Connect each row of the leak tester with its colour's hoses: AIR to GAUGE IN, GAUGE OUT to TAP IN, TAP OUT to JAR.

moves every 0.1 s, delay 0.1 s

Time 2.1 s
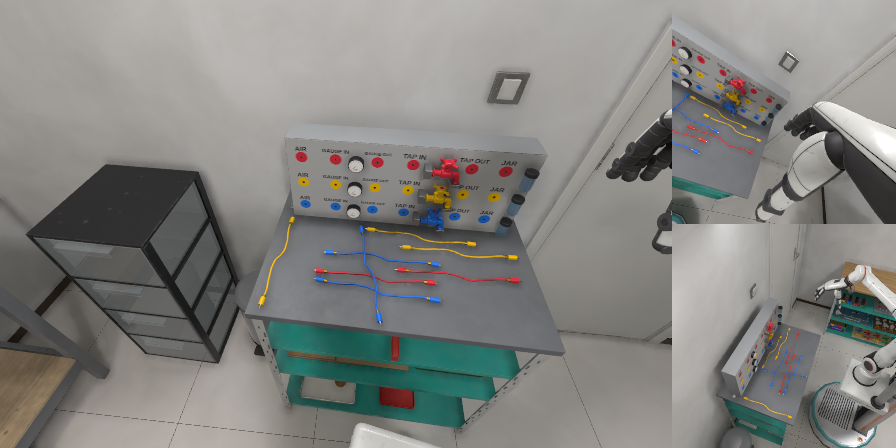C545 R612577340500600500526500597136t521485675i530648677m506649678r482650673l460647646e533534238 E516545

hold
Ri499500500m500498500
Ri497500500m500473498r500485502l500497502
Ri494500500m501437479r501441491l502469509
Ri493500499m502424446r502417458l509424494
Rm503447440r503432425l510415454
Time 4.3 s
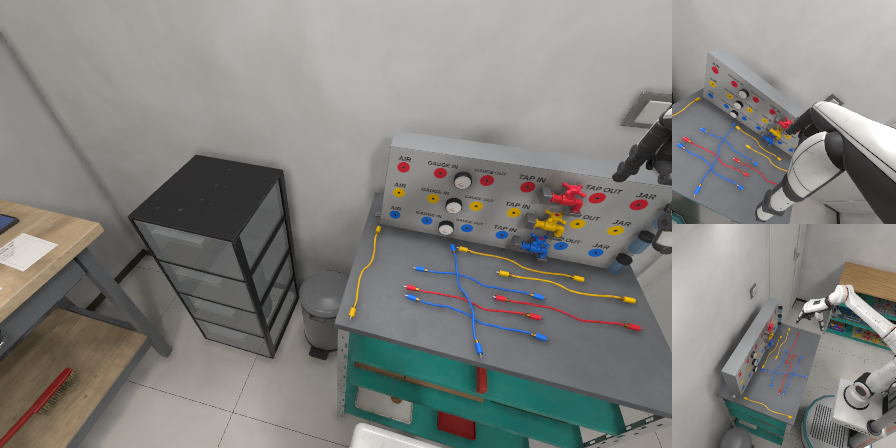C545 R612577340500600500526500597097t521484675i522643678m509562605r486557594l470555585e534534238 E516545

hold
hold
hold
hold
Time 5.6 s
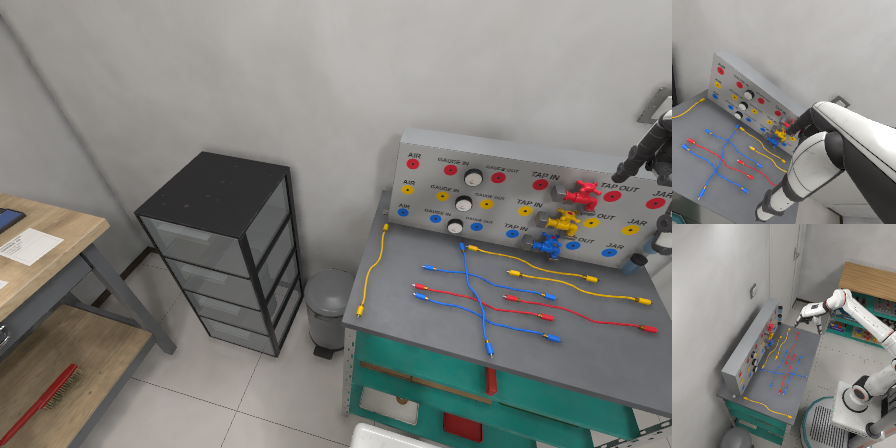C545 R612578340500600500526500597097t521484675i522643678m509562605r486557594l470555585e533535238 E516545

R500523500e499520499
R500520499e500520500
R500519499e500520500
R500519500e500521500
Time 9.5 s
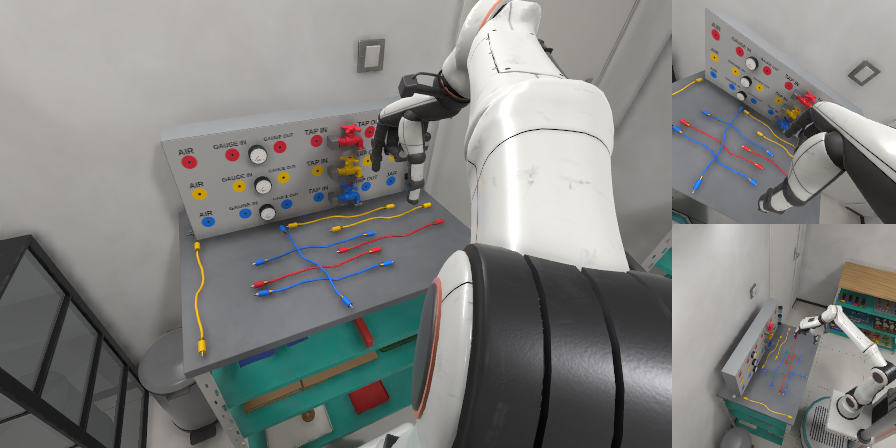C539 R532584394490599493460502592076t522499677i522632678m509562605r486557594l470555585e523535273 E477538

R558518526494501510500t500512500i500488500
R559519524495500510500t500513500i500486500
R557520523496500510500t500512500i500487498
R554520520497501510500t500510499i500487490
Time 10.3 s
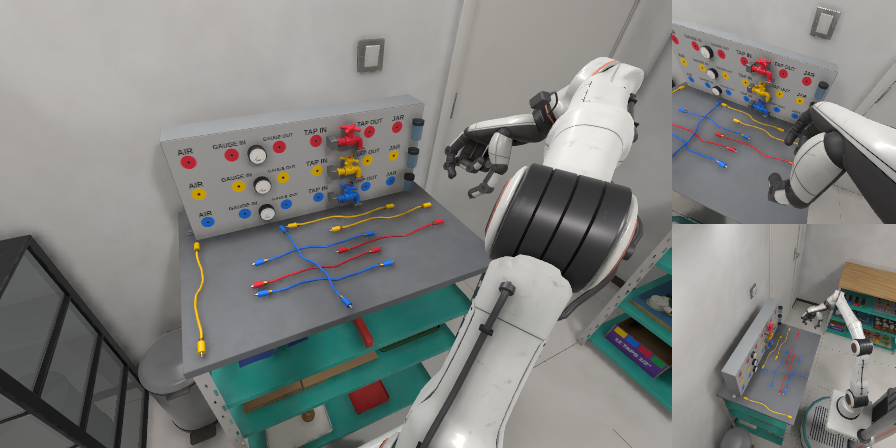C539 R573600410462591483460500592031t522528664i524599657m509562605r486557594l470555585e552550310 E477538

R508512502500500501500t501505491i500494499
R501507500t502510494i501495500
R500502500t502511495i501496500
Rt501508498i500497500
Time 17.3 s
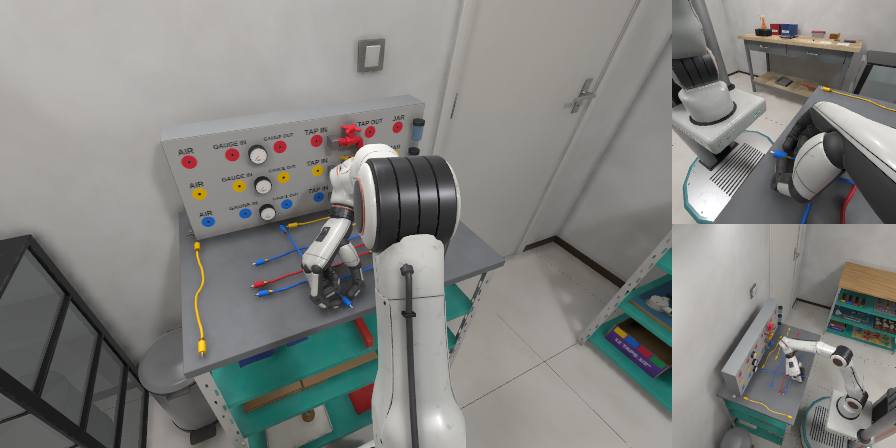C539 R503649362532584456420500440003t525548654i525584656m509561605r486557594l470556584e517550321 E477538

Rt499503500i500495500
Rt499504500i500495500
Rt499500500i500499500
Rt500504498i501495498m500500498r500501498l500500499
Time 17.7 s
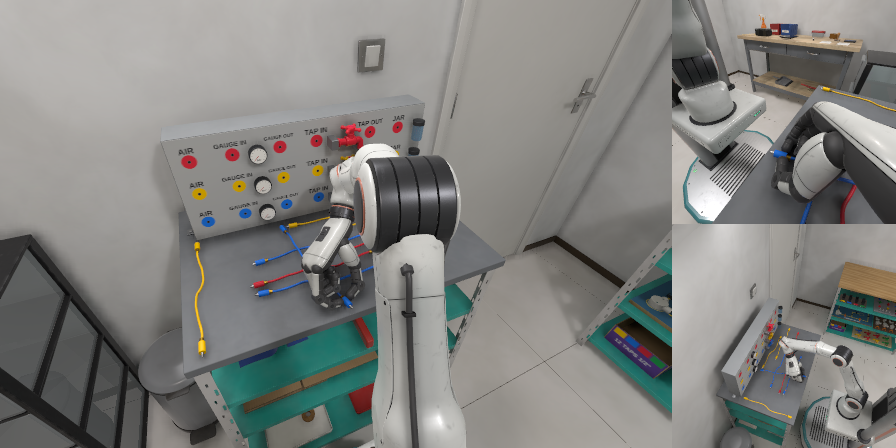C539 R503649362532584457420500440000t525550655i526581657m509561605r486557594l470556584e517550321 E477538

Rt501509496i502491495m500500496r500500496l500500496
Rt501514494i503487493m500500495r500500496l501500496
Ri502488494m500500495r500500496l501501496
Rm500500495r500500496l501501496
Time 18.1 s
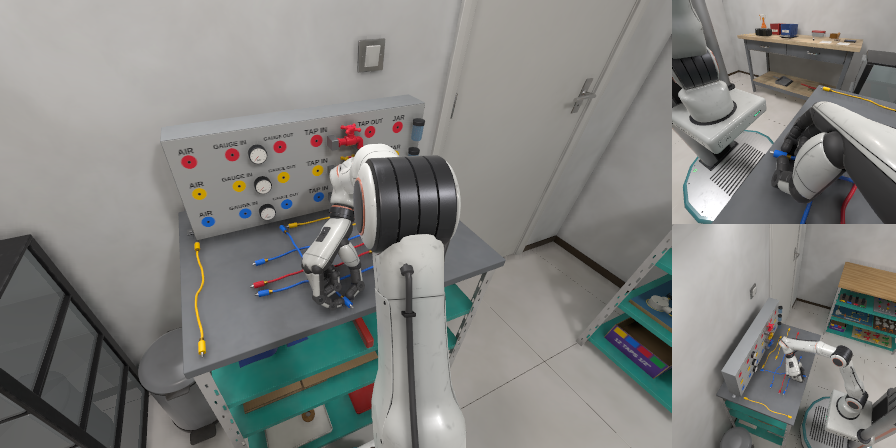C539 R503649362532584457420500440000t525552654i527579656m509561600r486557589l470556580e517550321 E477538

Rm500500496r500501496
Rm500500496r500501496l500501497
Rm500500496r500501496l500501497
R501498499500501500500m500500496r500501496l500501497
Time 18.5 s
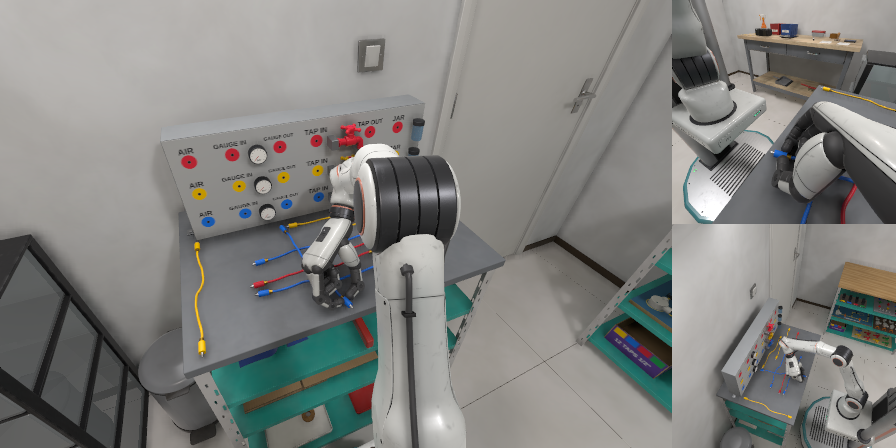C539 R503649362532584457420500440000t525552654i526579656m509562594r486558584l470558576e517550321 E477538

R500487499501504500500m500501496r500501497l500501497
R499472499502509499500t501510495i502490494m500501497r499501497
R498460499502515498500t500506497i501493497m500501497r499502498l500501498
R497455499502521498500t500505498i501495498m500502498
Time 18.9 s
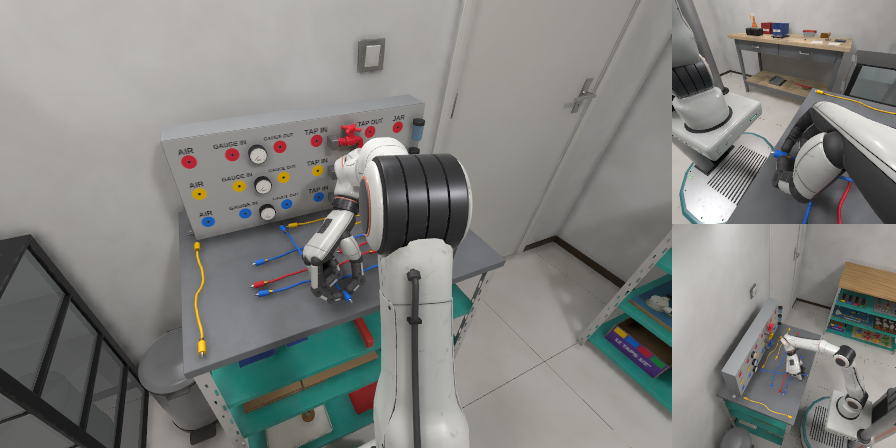C539 R502639362528585454413502451000t525552654i526579656m509563590r486559580l469559573e519547315 E477538

R497455499503524498500i501494497r500502499
R496455498503524497500t501507497i501493496r500502499
R495455498502525497500t502509496i502491495
R495456499502525497500t502510496i502490495
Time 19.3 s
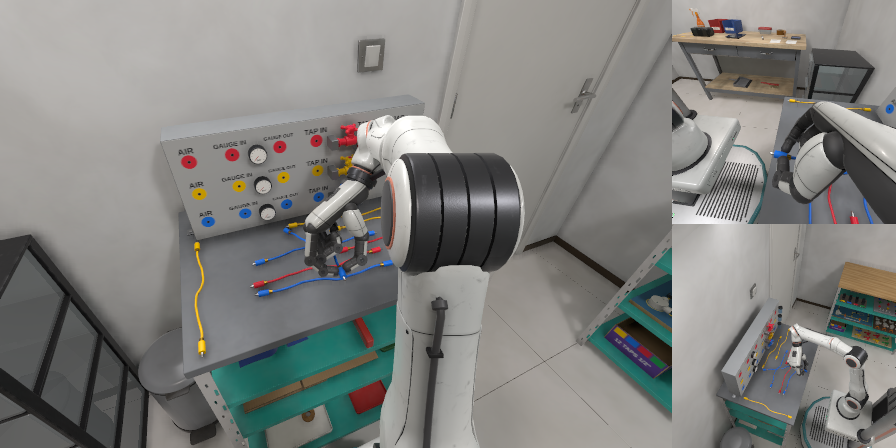C539 R500619361514586450401508486000t524552654i526580656m509564588r486561579l469559572e523540301 E477538

R494458499503525497500t501511495i502489494
R493461499503523498500t501512494i502488493
R496476498502514499500
R499492499t502513494i502487493
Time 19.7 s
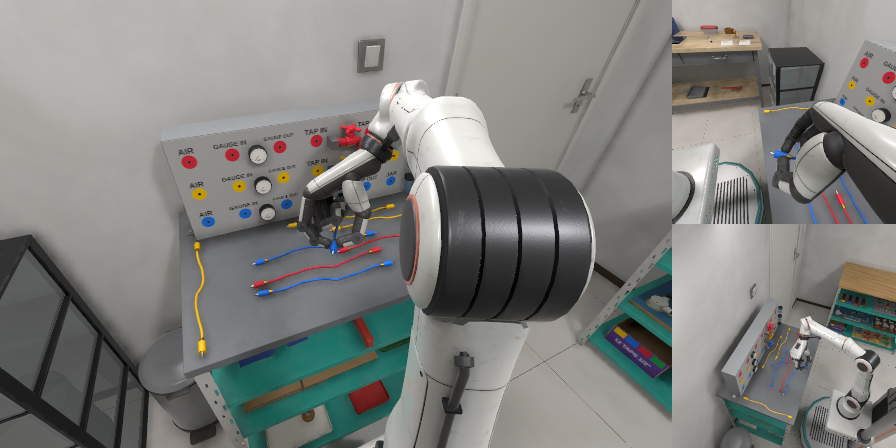C539 R496604362501587451402511518000t524552654i526579656m509564588r486561579l469559572e524537289 E477538

hold
Rt502511495i502489495
Rt501507497i501493497
R500500499500500500500t501506498i501494498
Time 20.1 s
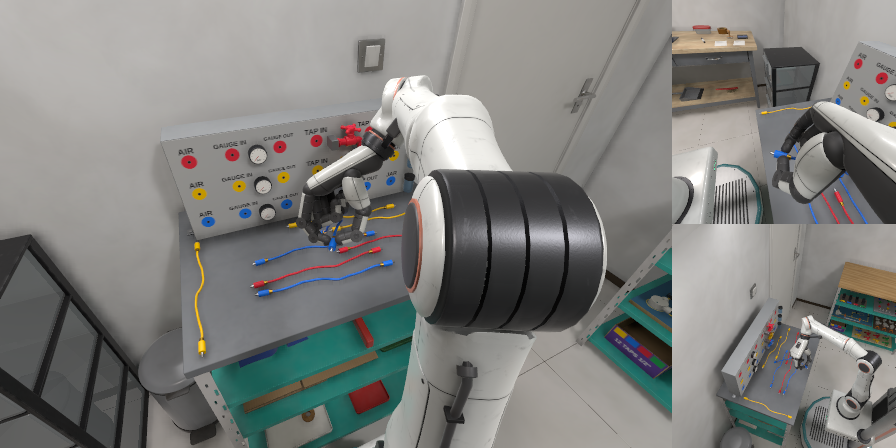C539 R496604362501587451402511518000t525552654i526579656m509564588r486561579l469559572e524537289 E477538

R498491500501506499500i501494497
R494476501502516497500
R491466501503522496500t501507497i501493496
R488465500503524496500t501508497i501492496
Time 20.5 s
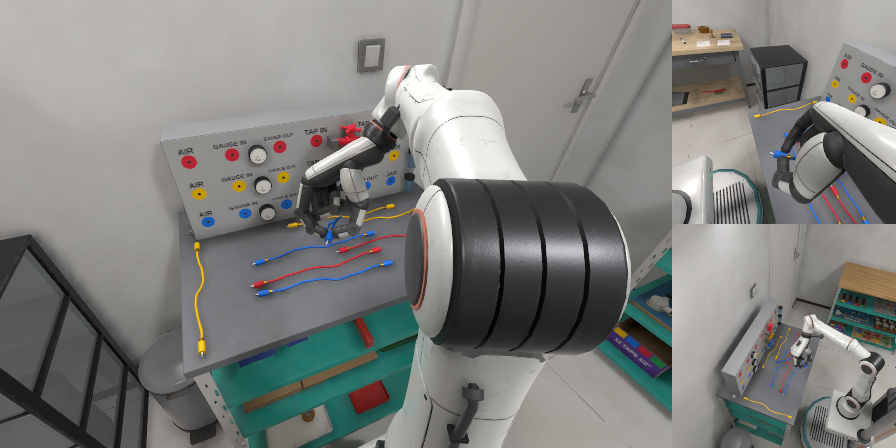C539 R494596362495588453408514537000t524551654i526579657m509564588r486561579l469559572e523535281 E477538

R487468501503525495500t502510496i502491495
R486470502503525495500t502511495i502489494
R485473501503525495500t502512495
R483476501502526495500t502513494i503487493
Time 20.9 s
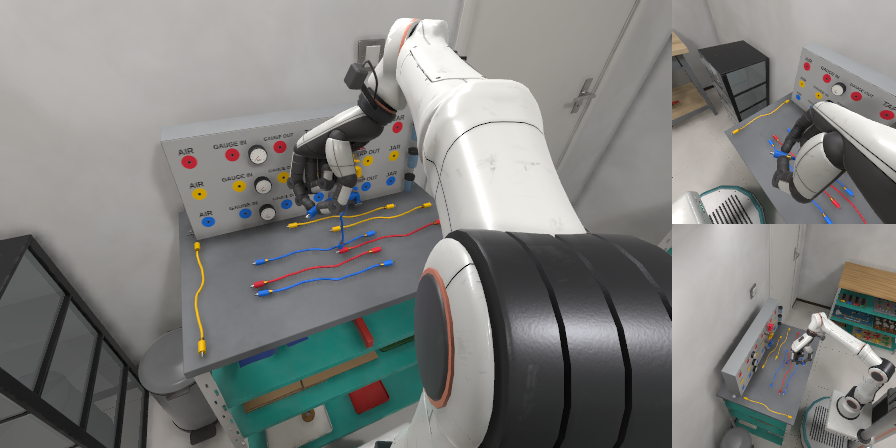C539 R487583364485590459429519568000t525552654i526579657m509564588r486561579l469559572e522535268 E477538

R483480500501525495500
R483484500500525495500
R483487499500525494500
R483489499501525494500
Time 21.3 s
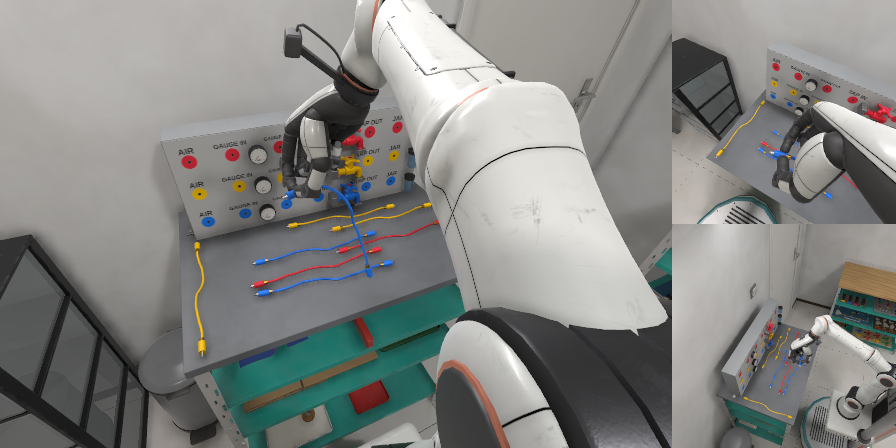C539 R479576364479591465461525589000t525552655i527579657m509564588r486561579l469559572e524536259 E477538

R482491499501525495500
R482494500501525495500
R481496500502524495500
R479497500503524496500
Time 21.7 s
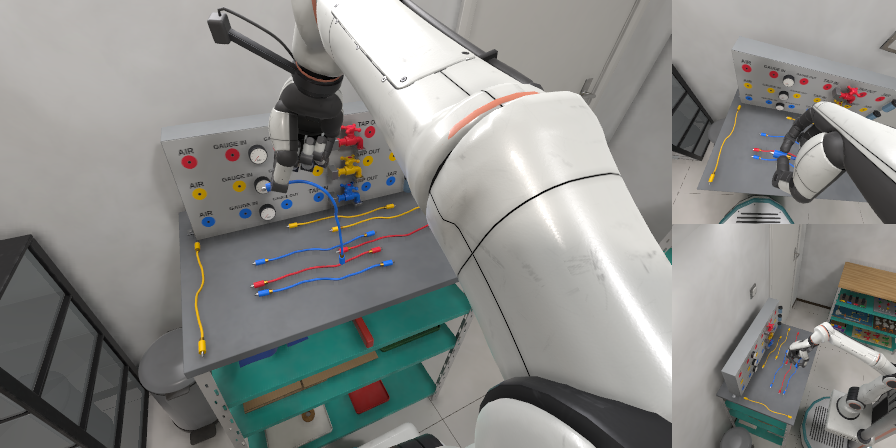C539 R471574365475594475498525597000t525552655i527579657m509564588r486561579l469559572e529537256 E477538

R476499500503525496500
R474500499504525496500
R472502498505524496500
R471504496506524497500
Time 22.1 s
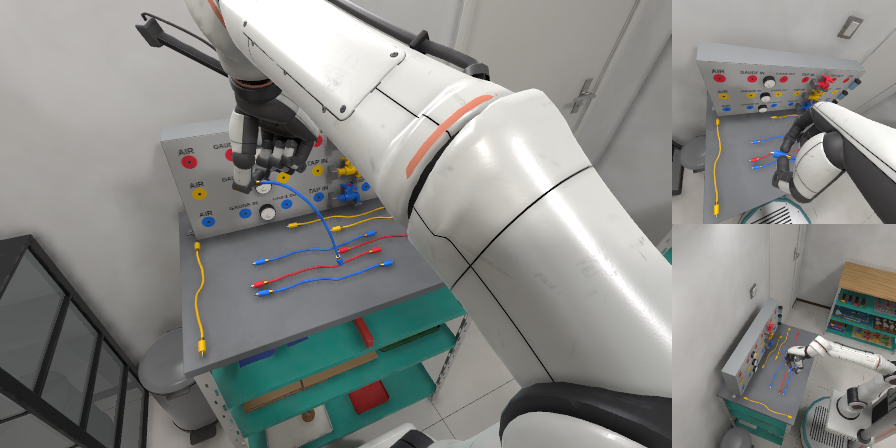C539 R459574365475596491535518592000t525552655i527579657m509564588r486561579l469559572e531536261 E477538

R470505495506524498500
R469505494508524498500
R469504493510523498500
R470503493511522498500
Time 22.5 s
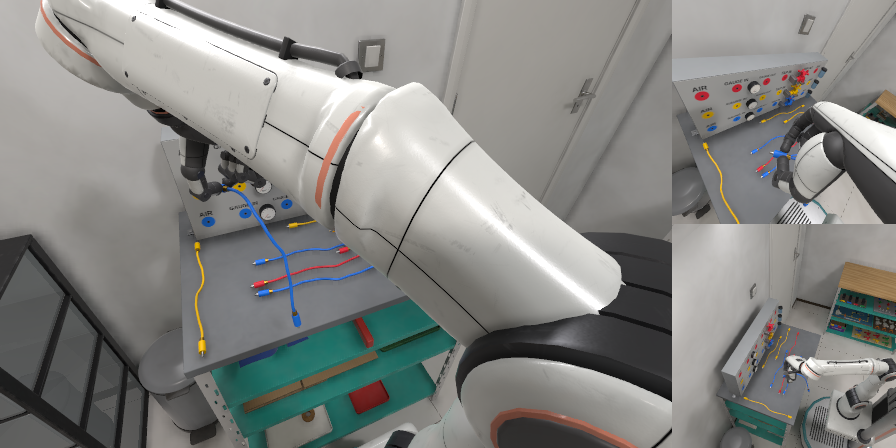C539 R446576363478597512566505575000t525552655i527579657m509564588r486561579l469559572e526535269 E477538

R471503495511521498500
R472504499512521499500
R476508509512521498500
R479515522511521496500
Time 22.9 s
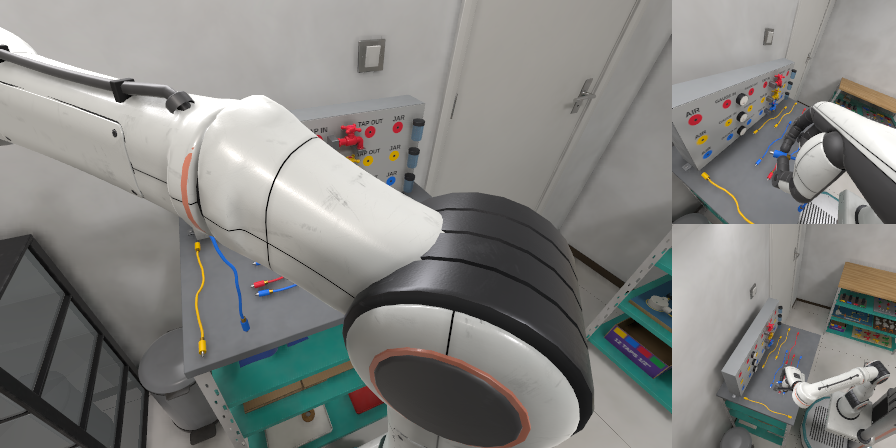C539 R435577364489592537586490550000t525552655i527579657m509564588r486561579l469559572e510536278 E477538

R485524536509519493500
R494533547508515491500
R502539551507510490500
R506541549505506489500t503513493
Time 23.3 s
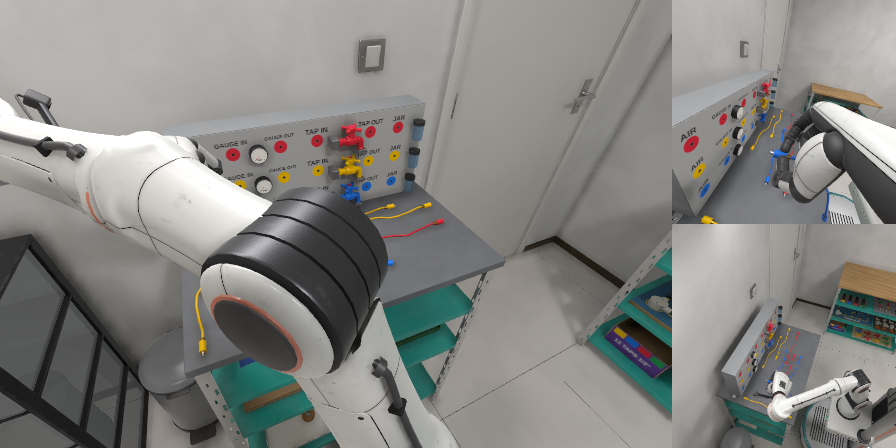C539 R432589382510587549593474528000t525552655i527579657m509564588r486561579l469559572e489544289 E477538

R508544547505502488500
R509546545505500488500
R510547542505498489500
R510550541505496489500
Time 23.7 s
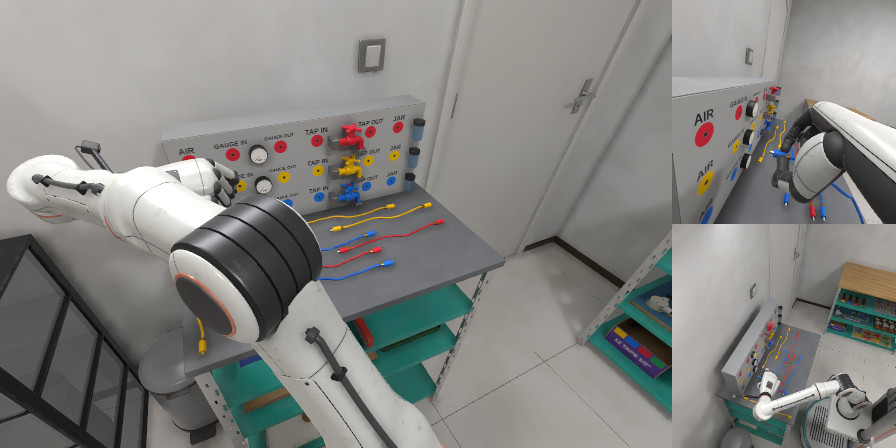C539 R435608401525580555587456524000t526552654i527579657m509564588r486561579l469559572e478552300 E477538

R509550538504495489500
R508548533503495490500
R507542527502495491500
R506537522501495492500
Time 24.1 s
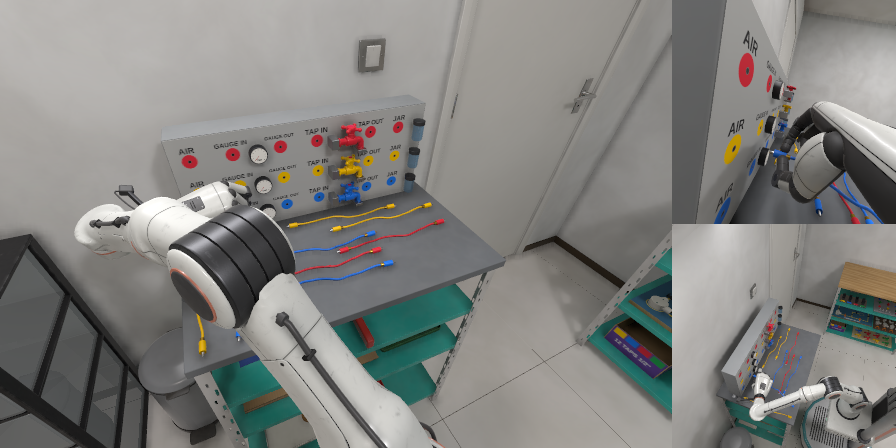C539 R437628416532572561577442527000t526552654i527579657m509564588r486561579l469559572e471562308 E477538

R505528517501495494500
R504520512501496496500
R504512508500498497500
R503506504t502512494i500489494
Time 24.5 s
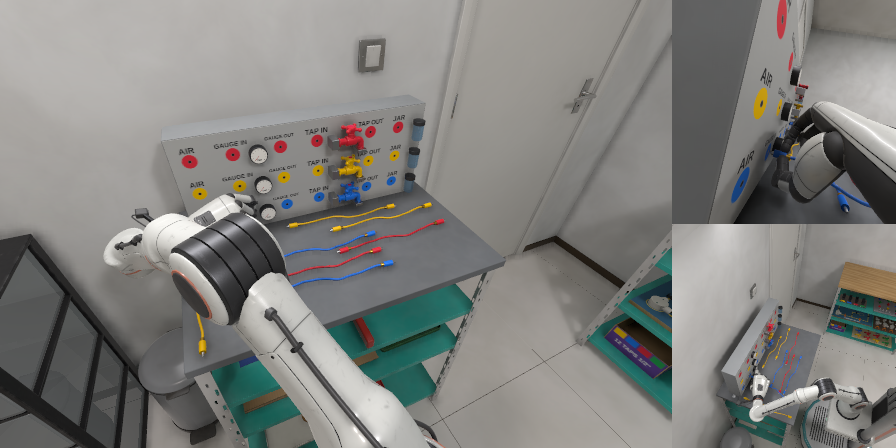C539 R438637422534569564571436530000t526552654i527579657m509564588r486561579l469559572e469566312 E477538

Rt502508497i500493497
Rt502506497i500495497
hold
hold
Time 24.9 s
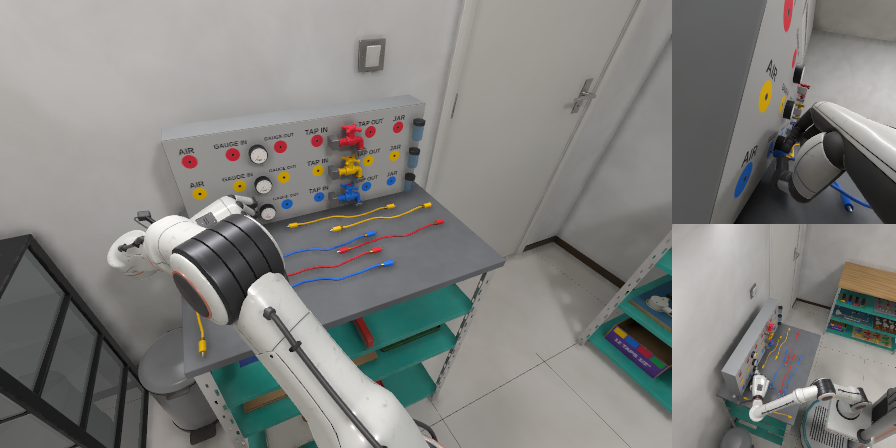C539 R438638422534569564571436531000t526552654i526580657m509564588r486561579l469559572e469567312 E477538

Ri501494497
hold
hold
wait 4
R502497500499498499500t501509496i502491495m500499501r500500501l501500501
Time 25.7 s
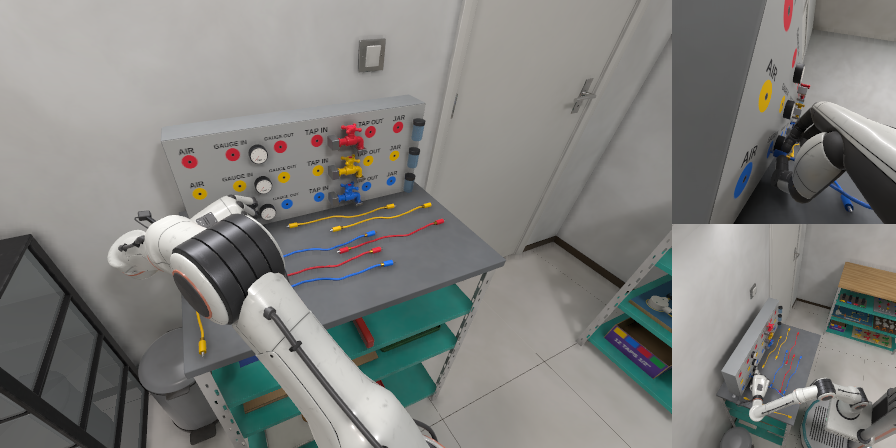C539 R438638422534569564571436531000t527552654i526580657m509564588r486561579l469559572e469567312 E477538

R503496500498496499500t500512495i502488494
R503496501
R501498502500499500500t501512495r499500499
R500499503m500501500
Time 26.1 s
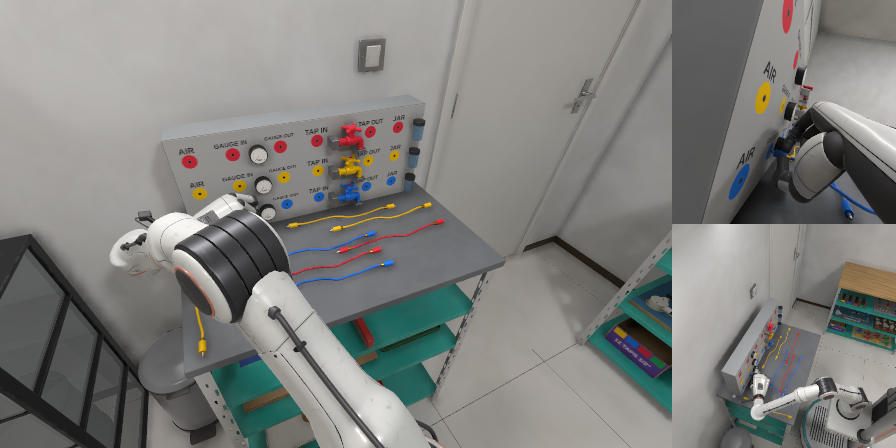C539 R438637423533570564569436534000t526552654i526579657m509563589r486561580l469559573e470565312 E477538

R500498502501501501500
R499499502502502501500t502515493i503486492
R498501501502503501500t503517491i503483490
R498501502502502501500t504520490i504481489
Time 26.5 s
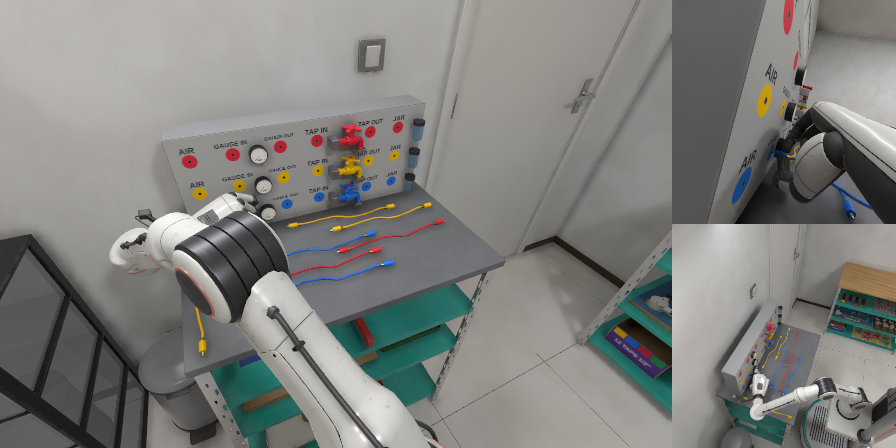C539 R438637423534569564570436532000t525552654i526580657m509564589r485561580l469559573e469566313 E477538

R499500502501501500500t504522488i503478486
R500500502500501500500t506524487i502475483
R501500501t506525485
hold
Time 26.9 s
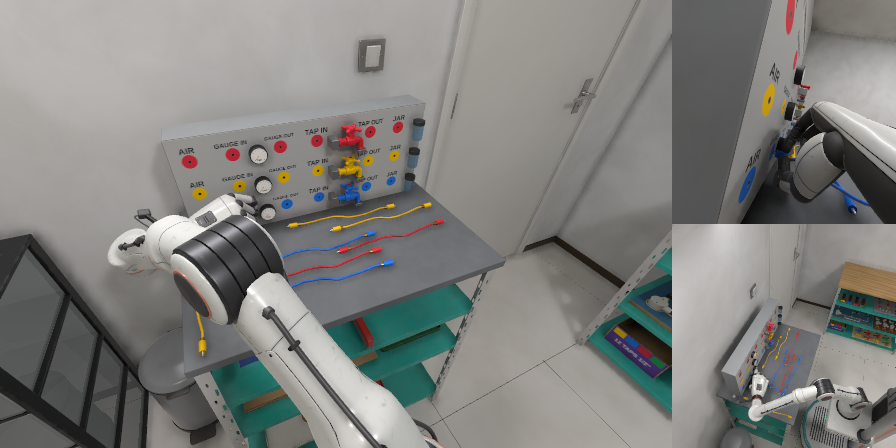C539 R437637423535568564571436529000t523553654i526579657m509564589r485561580l469559573e468568313 E477538

R501499501
hold
hold
R500498502
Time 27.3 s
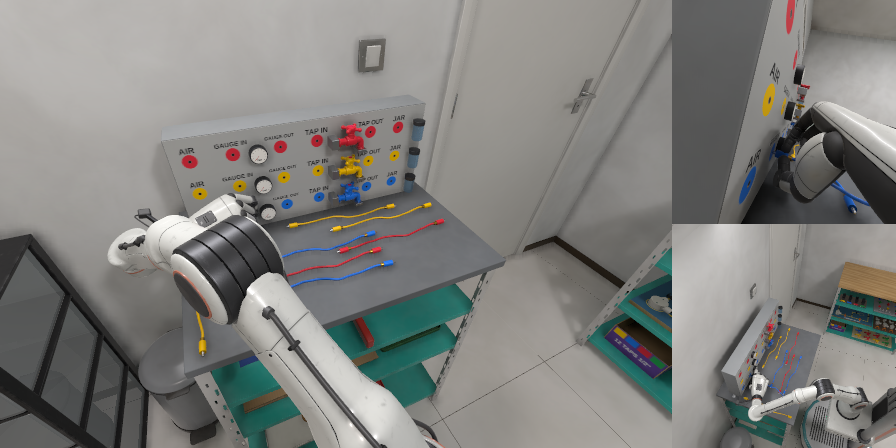C539 R437637423535568564571436529000t523553654i526579657m509564589r485561580l469559573e468568313 E477538

R499498503500499500500
R498498505501500500500
R497498506501501500500
R497499507502502501500
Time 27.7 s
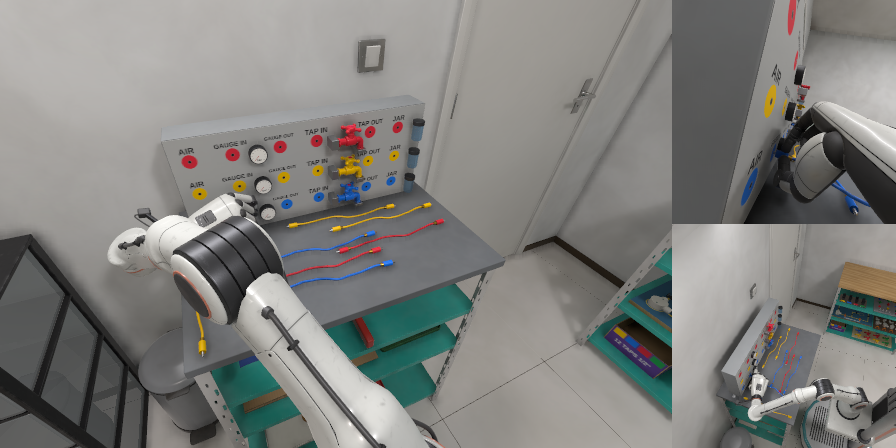C539 R437637424535568565571436528000t523553654i526580657m509564589r485561580l469559573e467569314 E477538

R498500508502502501500
R498500508500499499500t506525486l500500499
R499498507497495498500
R500498505496495499500
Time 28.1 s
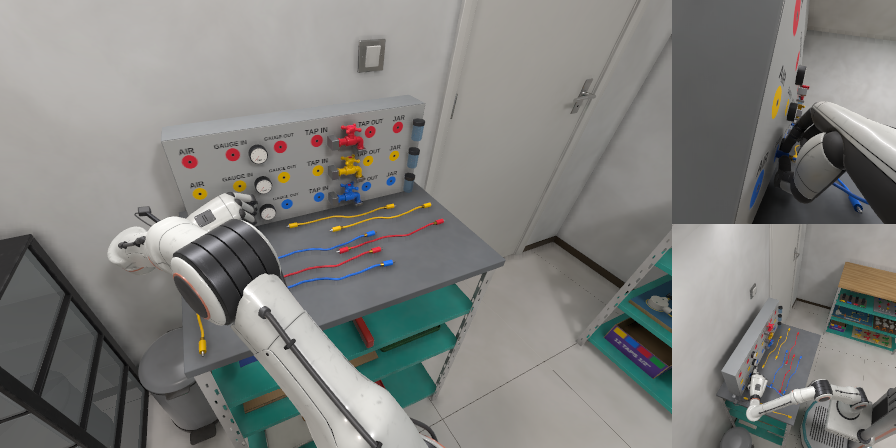C539 R436637426534568565571436529000t522553654i526580657m509564589r485561579l468559572e467569315 E477538

hold
hold
R501499502499498499500t505522488i505478486
R503499499498497498500t502509496i502490495
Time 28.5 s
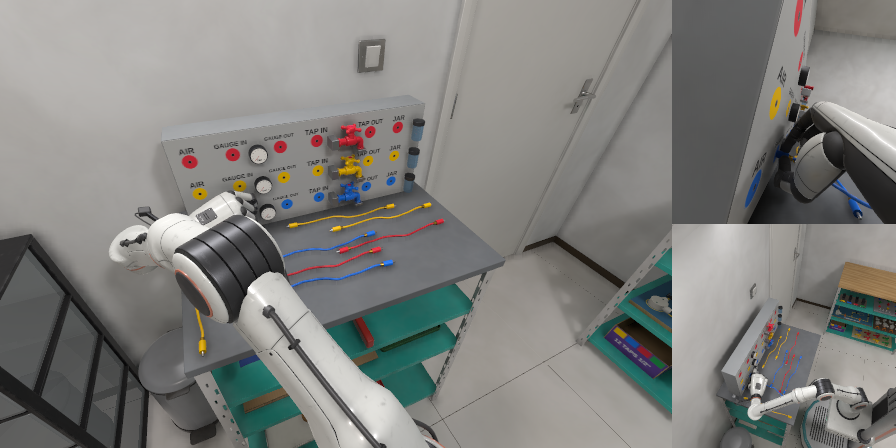C539 R437637426533569565570436532000t522553654i526580657m509564589r485561579l468559572e469567314 E477538

R504499498t500499500i500501500
hold
Rt499499500i499502500
R502500500t499498500i499503500
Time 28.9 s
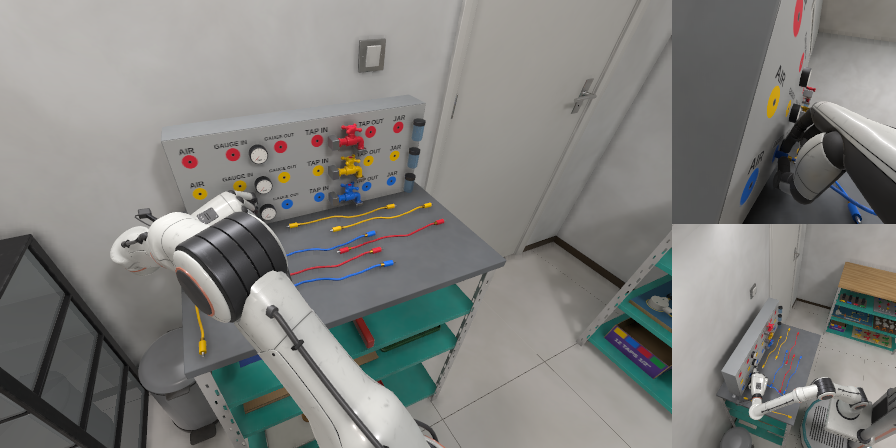C539 R437637425533569564569436534001t523551654i526581657m509564589r485561579l468559572e470566313 E477538

hold
Rt500498499i500502500
Rt500498499
R501498498
R499494494t500500501i500501500m500499502r500499501l500499501
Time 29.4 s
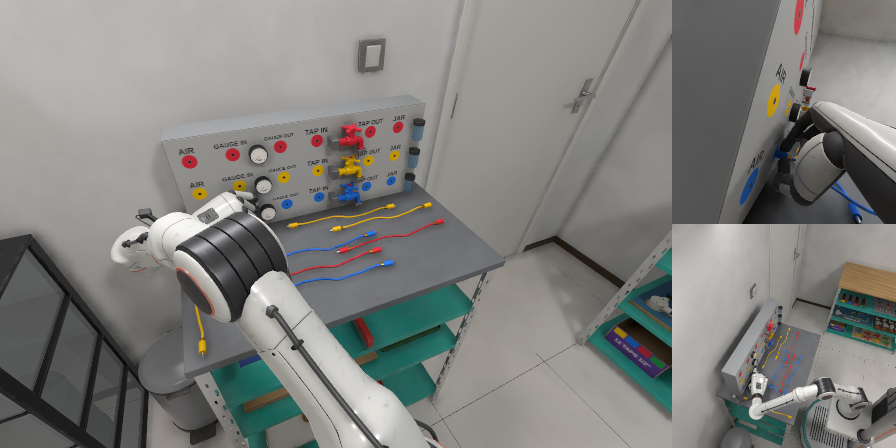C539 R437637425533569564569436534005t522548653i525584657m509564589r485561579l468559572e470566313 E477538

R497489489t501501501m500499507r501498506l500498505
R495479481m500497510r501498505l501496506
R494471475499500500500t501498501i499503500m500498510r501498509l501498507
R494465472496497500500t501495501i499505500m500500507r500499506l501500505
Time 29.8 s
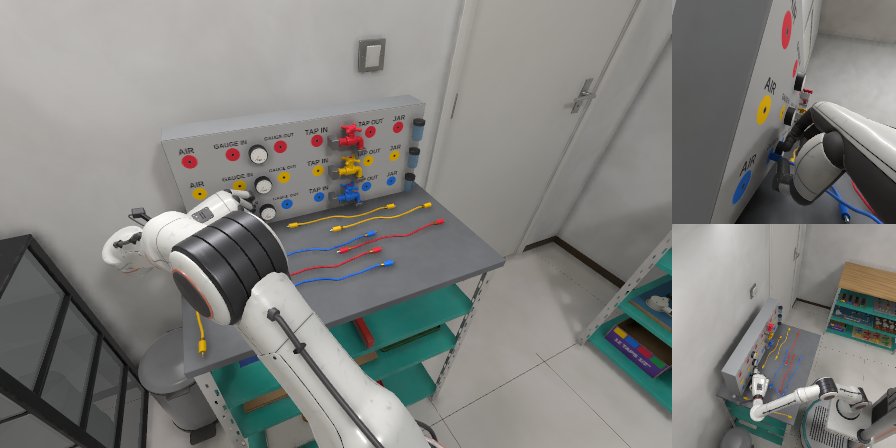C539 R435631419533569564568436535003t523548654i525585657m509562598r486558585l469556577e471561308 E477538

R494465473491493499500m500500503r499499506l501501504
R496471479485486499500t501497500m500500503
R499479485479481498500m500500503r500500503l501500502
R501484488477478499500l501500502
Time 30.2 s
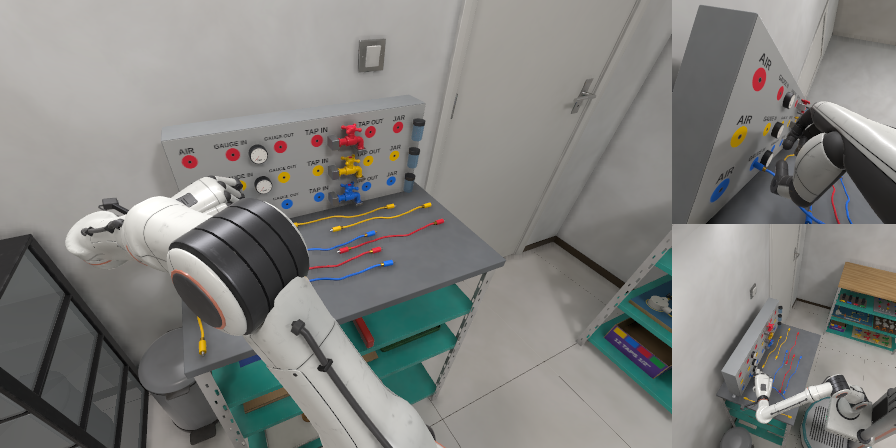C539 R432618409525579556560442555010t524544655i525590657m509561604r486557592l469556582e484548297 E477538

R502488489477477500500
R504490488477475500500r500500501l500499501
R506491487478475500500l500499501
R507494485479474501500
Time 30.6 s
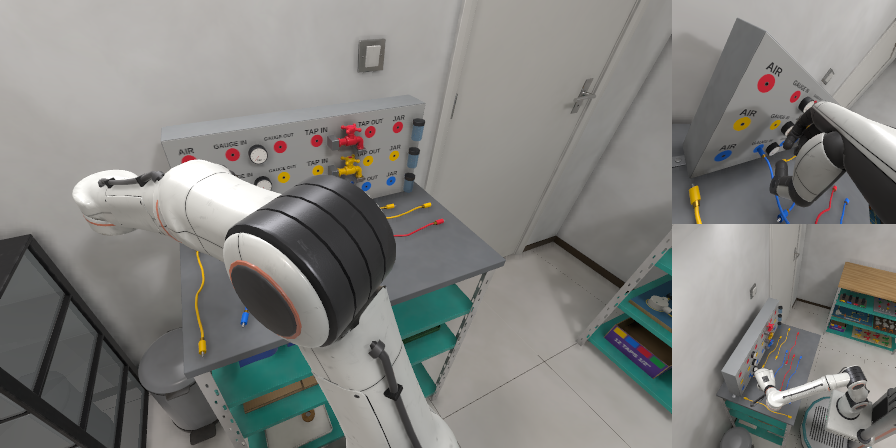C539 R432615402511594532534466588011t524543655i525590657m509562605r486557594l470556584e501539289 E477538

R507498484480474502500
R508500484481473503500
R508502484483474503500
R508504485486475504500
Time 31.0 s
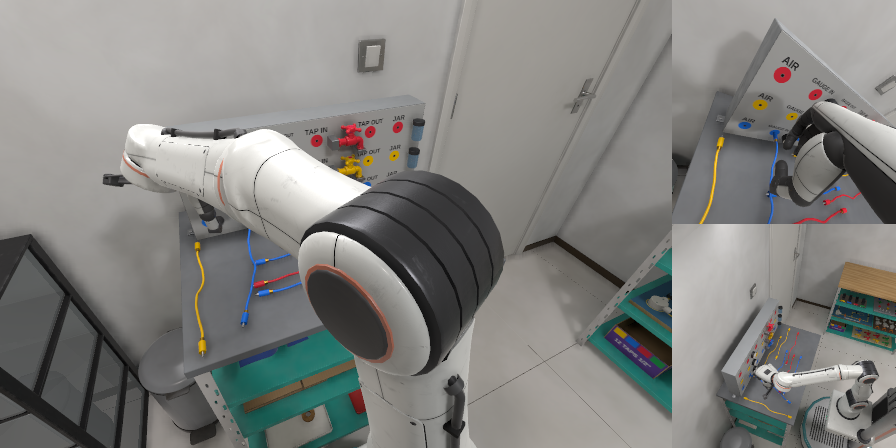C539 R433615394502600507497493600011t525543655i525590657m509562605r486557594l470555585e512536283 E477538

R508506484487476505500
R508508484488477505500
R508509484489478505500
R508511483489478506500
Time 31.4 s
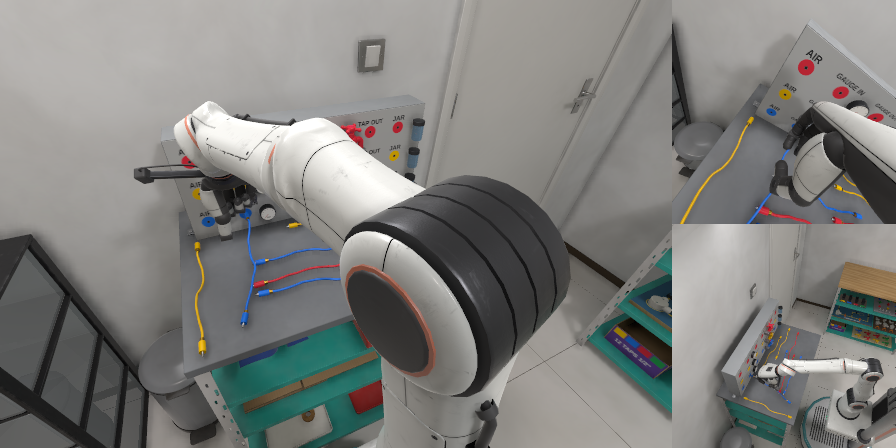C539 R436617386498599488462510592011t525543655i525590657m509562605r486557594l470555585e516536282 E477538

R509512483489478507500
R510515482490477508500
R511516482490477510500
R511518481490476511500
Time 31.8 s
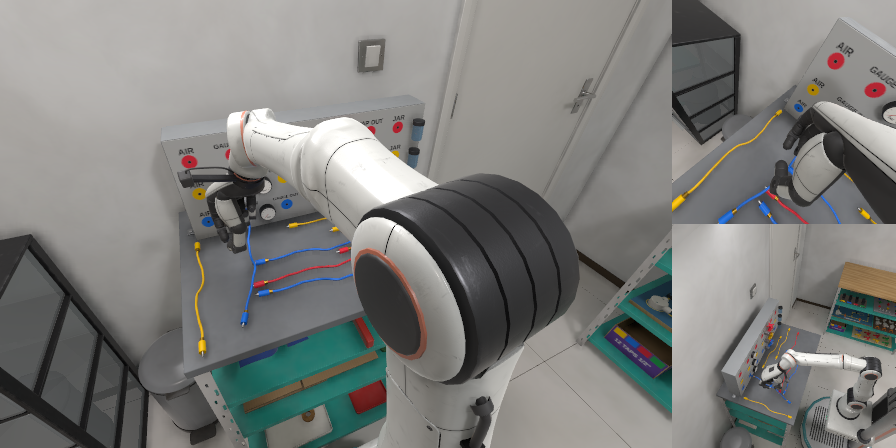C539 R439623378495596474433516572011t525543655i525590657m509562605r486557594l470555585e516536284 E477538

R512520481490476512500
R512522480491476512500
R512523480491477512500
R511521482492480510500
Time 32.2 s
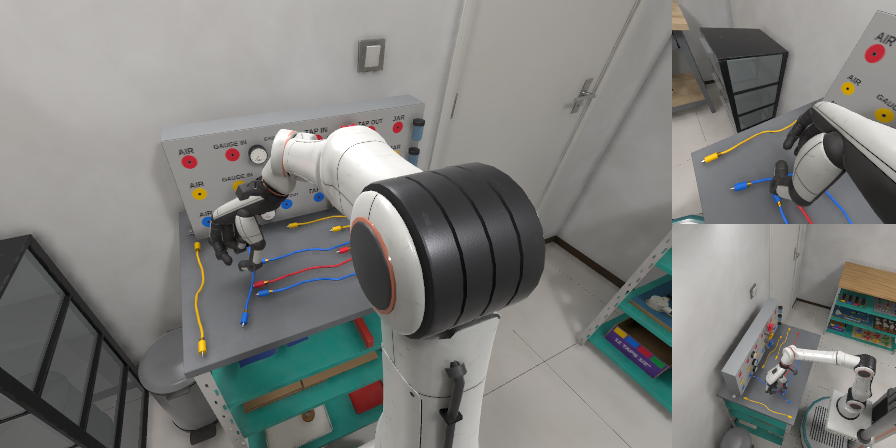C539 R444631368492591460409510541011t525543655i525590657m509562605r486557594l470555585e515538293 E477538

R510519485494484509500
R507516490495489507500
R504514494496494504500
R502509497498497502500
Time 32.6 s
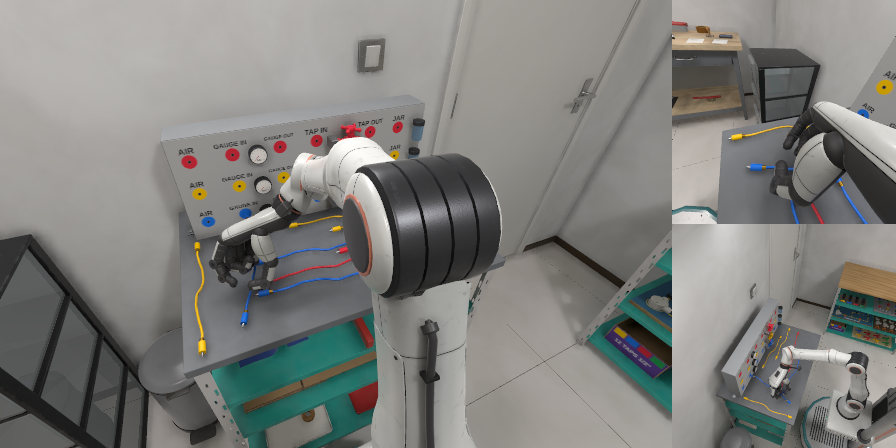C539 R447639362490587452402501521011t525543655i525590657m509562605r486557594l470555585e514541301 E477538

R501504498
hold
R501500499
hold
